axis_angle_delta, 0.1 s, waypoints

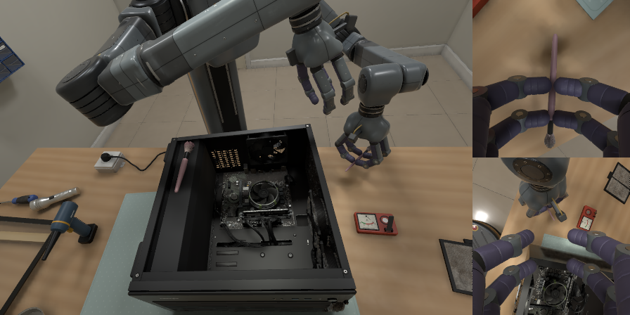R 559 -43 313, 29 18 -94, 90 -38 20, 41, tips 22 -30 175, 22 30 175, -22 30 175, -22 -30 175. L 635 61 50, 13 -9 -99, -99 -11 -12, 2, tips 22 11 155, 22 -9 156, -22 -10 156, -22 11 155. Camera 836 -461 681, -59 29 -75, 59 79 -16

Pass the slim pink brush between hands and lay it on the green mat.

right position: 1.1 0.3 0.7; rotation: 0.44 0.21 -0.87 3.3; gripper: 3.7; thumb: 0.0 0.2 0.0; index: 0.0 -0.4 0.0; middle: 0.0 -0.4 0.0; ring: 0.0 0.4 0.0
left position: -0.2 -0.4 2.1; rotation: -0.62 0.34 0.71 4.0; gripper: 0.0; thumb: 0.0 -0.2 0.0; index: 0.0 0.4 -0.2; middle: 0.0 0.5 -0.3; ring: 0.0 -0.4 -0.2
